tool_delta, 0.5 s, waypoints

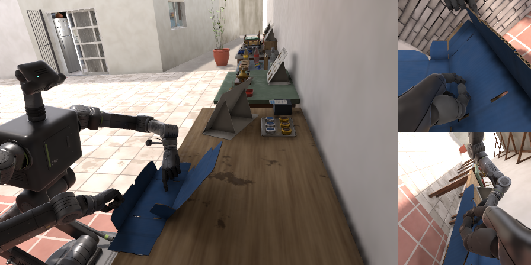R -336 619 715, 44 88 20, 13 -27 95, 0, tips 32 77 95, 28 105 123, 6 40 64, -10 37 58, -22 37 55. L -170 657 931, 16 98 -11, 11 9 99, 0, tips 33 -78 94, 29 -111 121, 5 -40 64, -10 -38 59, -22 -38 54. Base. Camera 664, -3 42 91, 100 8 0

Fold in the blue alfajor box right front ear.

R532439499495494500500t500500500i501504498m500500501r500500500l500500500 L505506512494500503500t500500500i503523505m500500500r500500500l500501500 B500500500
